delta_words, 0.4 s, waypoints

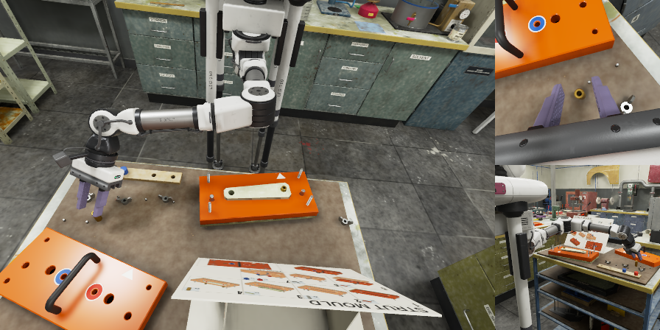R -342 576 318, -25 77 -58, -92 0 39, 40. Base. Camera 649, 7 76 65, 100 -10 0

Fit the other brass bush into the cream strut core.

R right 2 down 17 B499500500
